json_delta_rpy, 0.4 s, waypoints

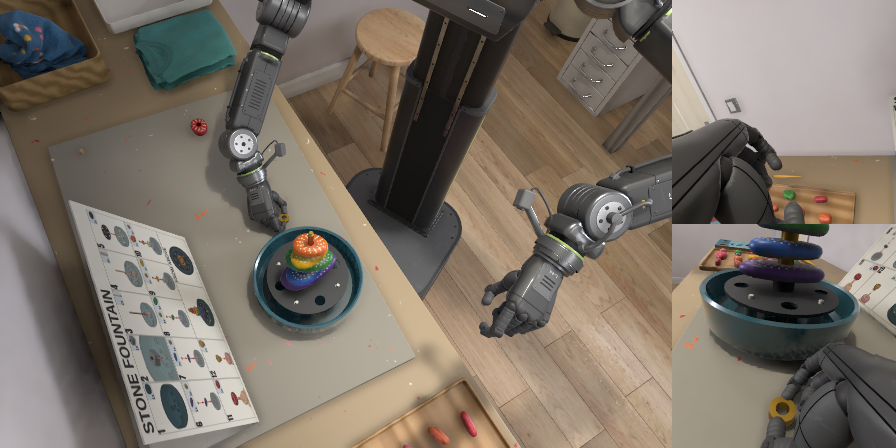R 427 -124 14, -28 45 -85, 84 54 0, 8, tips 15 23 91, 15 52 92, 5 37 58, -8 34 52, -17 33 47. L 549 304 379, 40 -34 -85, -91 -25 -33, 20, tips 13 -16 91, 14 -62 91, 5 -37 62, -9 -34 56, -18 -33 50. Base. Camera 884 227 1068, -43 -21 -88, -55 83 7

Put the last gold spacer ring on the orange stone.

{"right": {"position": {"x": 10.8, "y": 6.1, "z": 55.9}, "grip": 0.00, "thumb": {"thumb_x": 0.6, "thumb_y": 6.7, "thumb_z": -2.5}, "index": {"index_x": 1.2, "index_y": -7.7, "index_z": -3.5}, "middle": {"middle_x": 0.0, "middle_y": 0.0, "middle_z": -3.7}, "ring": {"ring_x": 0.0, "ring_y": -0.1, "ring_z": -2.5}, "little": {"little_x": -0.1, "little_y": 0.0, "little_z": -2.5}}, "left": {"position": {"x": -0.1, "y": 0.0, "z": 0.0}, "thumb": {"thumb_x": 0.1, "thumb_y": 0.6, "thumb_z": 0.0}, "index": {"index_x": -0.1, "index_y": 0.8, "index_z": 0.0}, "middle": {"middle_x": 0.0, "middle_y": -0.1, "middle_z": -0.2}, "ring": {"ring_x": 0.0, "ring_y": 0.0, "ring_z": 0.1}, "little": {"little_x": 0.3, "little_y": 0.0, "little_z": -0.2}}}
